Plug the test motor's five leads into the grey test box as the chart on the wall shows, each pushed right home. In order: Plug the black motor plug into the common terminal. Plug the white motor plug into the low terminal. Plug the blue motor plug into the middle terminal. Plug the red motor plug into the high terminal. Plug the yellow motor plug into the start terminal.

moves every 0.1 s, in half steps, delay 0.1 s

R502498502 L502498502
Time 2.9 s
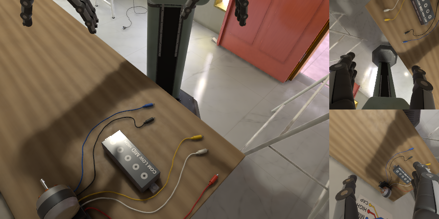C551 R445573370500600501600500507126t500425645i523574647m500574647r477574647e410494436 L537572386500600500400500494126t500576645i523426647m500426647r477426647e603490424

B504503500
B514512500
B526522500
L512504494 B534529500
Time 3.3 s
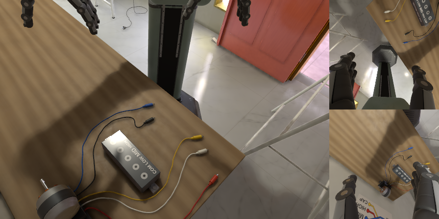C551 R448573366500600500600500506126t500425645i523574647m500574647r477574647e416494431 L540571382500600500400500494126t500576645i523426647m500426647r477426647e608490419

B535529500
B529524500
B517514500
hold
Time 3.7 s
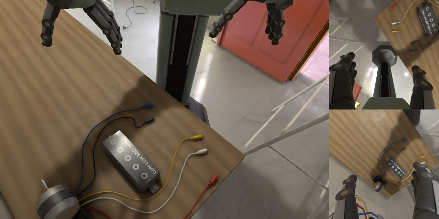C551 R463573352499600502600501507126t500425645i523574647m500574647r477574647e426494419 L555573367499600501400499494126t500576645i523426647m500426647r477426647e620490407

hold
hold
hold
hold
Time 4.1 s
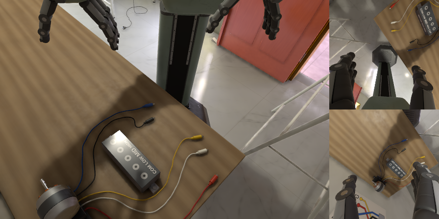C551 R460573355500600501600500506126t500425645i523574647m500574647r477574647e426494420 L552572370500600500400500494126t500576645i523426647m500426647r477426647e619490408

hold
hold
hold
hold
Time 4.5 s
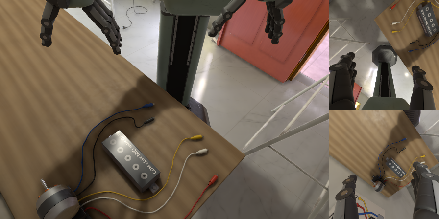C551 R461573353500600501600500507126t500425645i523574647m500574647r477574647e426494420 L553572369500600501400500494126t500576645i523426647m500426647r477426647e619490408

hold
Ri500502499r500502499
Ri500510496r500510496
Ri500517491r500517491
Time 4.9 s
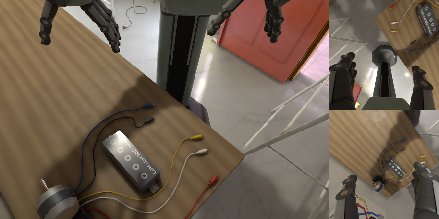C551 R461573354500600501600500507126t500425645i523580645m500574647r477580645e426494420 L553572369500600501400500494126t500576645i523426647m500426647r477426647e619490408

Ri500515492r500515492
Ri500520486r500520486
hold
hold
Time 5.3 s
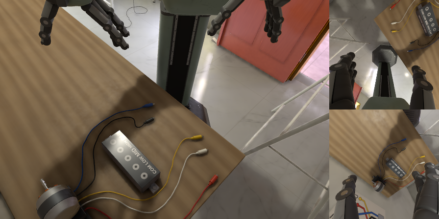C551 R460573354500600501600500507126t500424645i523599632m500574647r477599632e426494420 L553572369500600501400500494126t500576645i523426647m500426647r477426647e619490408

hold
hold
R504504502t500504500m500497500
R506508504t500507500m500493500
R506506504t500510500m500491500
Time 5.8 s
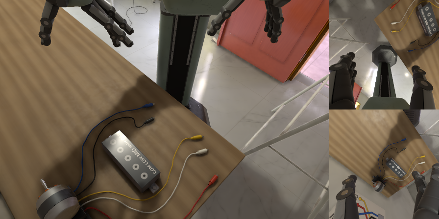C551 R461574354500600501600500506126t500426645i523602629m500572647r477602629e426495419 L553572369500600501400500494126t500576645i523426647m500426647r477426647e619490408

Rt500510500m500490500
Rt500509500m500490500
Rt500508500m500489500
Rt500507499m500489499
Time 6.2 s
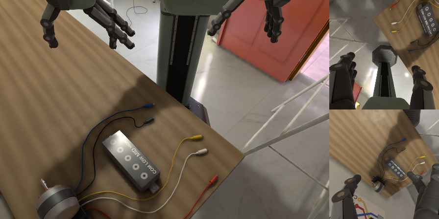C551 R461574354500600501600500507103t500438646i523602629m500559647r477602629e426495419 L553572369500600501400500494126t500576645i523426647m500426647r477426647e619490408

Rt500506499m500489499
Rt500506499m500490498
R504496504t500507500m500489494
Rt500508500m500489490
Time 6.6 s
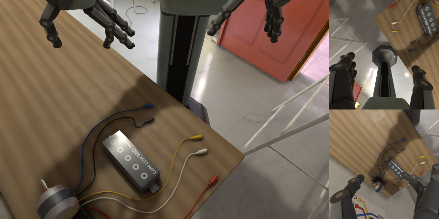C551 R461574354500600501600500507079t500446645i523602629m500543644r477602629e426495419 L553572369500600501400500494126t500576645i523426647m500426647r477426647e619490408

Rt500509499m500489487
Rt500510496m500490490
Rt500509493m500490494
Rt500509490m500490498
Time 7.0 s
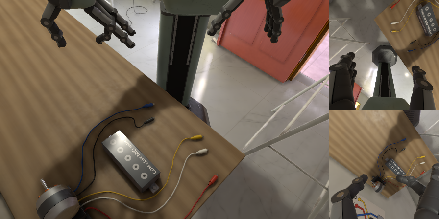C551 R461574354500600501600500507054t500457642i523602629m500529631r477602629e426495419 L553572369500600501400500494126t500576645i523426647m500426647r477426647e619490408

Rt500509487m500490499
Rt500510490m500495500
Rt500509494m500495500
Rt500507498
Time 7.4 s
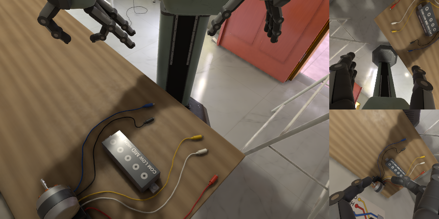C551 R461574354500600501600500507035t500468630i523602629m500521631r477602629e426495419 L553572369500600501400500494126t500576645i523426647m500426647r477426647e619490408

Rt500506500m500498500
R498498502t500506501
R490496502500502498500t500506501
R482496504498506496500t500505500
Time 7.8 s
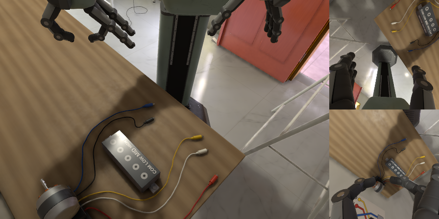C551 R461574354500600501600500506026t500475629i523602629m500519631r477602629e425495420 L553572369500600501400500494126t500576645i523426647m500426647r477426647e619490408

R472496504496508496500t500500499m500499500
R464496506496510496500t500502498i500498502m500494497r500498502e480508524
R458498508496512494500t500502500i500501500m500499500r500501500e476510530
R454500508494514492500t500502500i500500501m500498499r500500501e470516532
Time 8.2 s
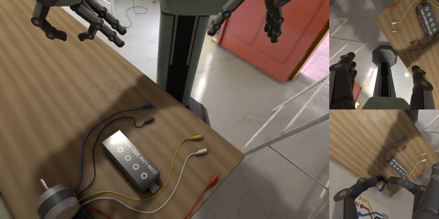C551 R453574355505600498600495499019t500478628i523602630m500516629r477602630e420498425 L553572369500600501400500494126t500576645i523426647m500426647r477426647e619490408

R448504510494516490500t500502501i500501499m500503502r500501499e464524536
R444508512494516488500e460530538
R444514514494516486500i500501499m500502501r500501499e458538540
R446522516496516484500m500501500e456544538
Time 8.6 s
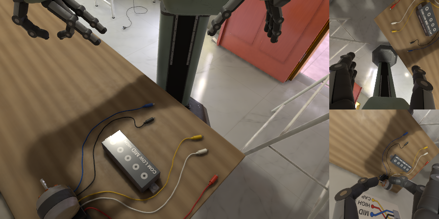C551 R443575356512599493598487489020t500480629i523603629m500518631r477603629e411504434 L553572369500600501400500494126t500576645i523426647m500426647r477426647e619490408

R450530518496516482500e456552538
R458538518496516480500e456560536
R468548518498514478500e458570530
R478556514498512476500e460576524
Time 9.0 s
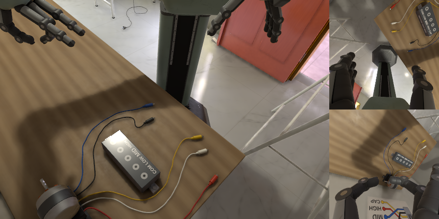C551 R432584359528595488592470477020t500480629i523603629m500518631r477603629e401518442 L553572369500600501400500494126t500576645i523426647m500426647r477426647e619490408

R492564510498508476500
R508568506500504476500
R526572500502500476500e474588492
R542572496502498474500e480594482
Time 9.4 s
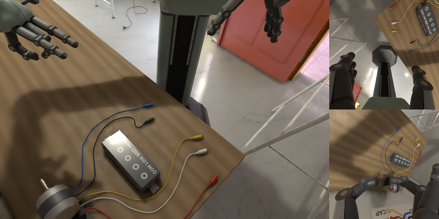C551 R432597360544589486585454474020t500480629i523603629m500518631r477603629e394537444 L553572369500600501400500494126t500576645i523426647m500426647r477426647e620490408

R554570492504500474500e488590474
R560562490512508476500e492580468
R564558492520514478500e498566464
R568552492524516480500e502560464
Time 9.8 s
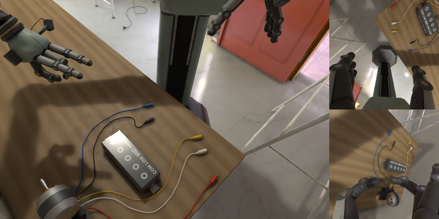C551 R444612358560580490574441468020t500480629i523603629m500518631r477603629e392554438 L553572369500600501400500494126t500576645i523426647m500426647r477426647e620490408

R574550492526514482500e506554458
R576542492526512484500e510544452
R582540492528510486500e514540442
R580538494526506490500e516532438
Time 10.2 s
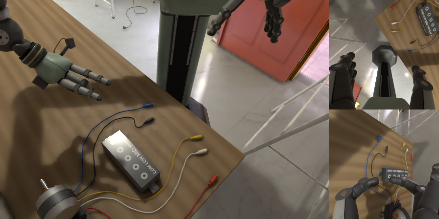C551 R462623355570572501561441447020t500480629i523603629m500518631r477603629e394564428 L553572369500600501400500494126t500576645i523426647m500426647r477426647e620490408

R576534496526504496500e522522440
R572528498524504500500e522510442
R566524500524504502500e524504444
R558522502522502504500e524498440
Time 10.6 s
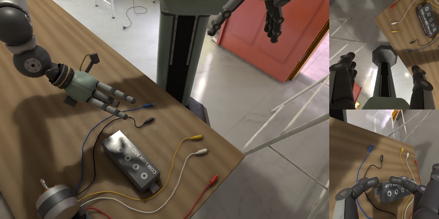C551 R476629355571570511559450436020t500480629i523603629m500518631r477603629e398567415 L553572369500600501400500494126t500576645i523426647m500426647r477426647e619490408

R552522502520502508500e526494444
R544518504518502512500e526490448
R536516504516502512500e526484454
R528514502514502514500e526478454
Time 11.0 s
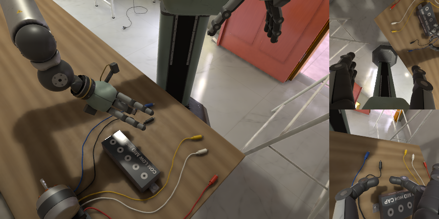C551 R486634355566572521561465429020t500480629i523603629m500518631r477603629e404564404 L553572369500600501400500494126t500576645i523426647m500426647r477426647e619490408

R520514502514504514500e524478460
R516512502512504514500e524480466
R510508502508504514500e518476470
R506506500506504514500e518476474
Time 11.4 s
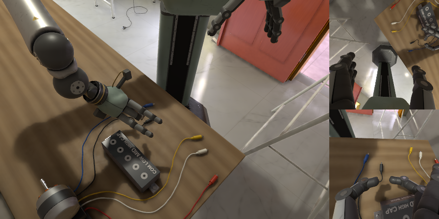C551 R490638355558577527562480424020t500480629i523603629m500518631r477603629e408559397 L553572369500600501400500494126t500576645i523426647m500426647r477426647e619490408

R502506500506504512500e518478478
R502506500506502510500
R500502500504502510500e514484482
R500502500502502508500
